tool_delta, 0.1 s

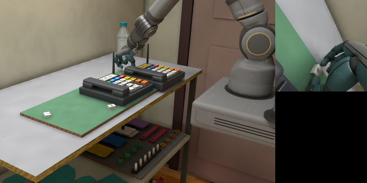R -31 369 1196, 15 96 23, -84 0 54, 13, tips 14 21 91, 15 58 91, 6 37 62. Base. Camera 1094, 1 36 93, 100 -4 0

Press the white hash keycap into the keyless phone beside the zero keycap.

R500500500500500500499t500501500i500497500m500500500 B500500500
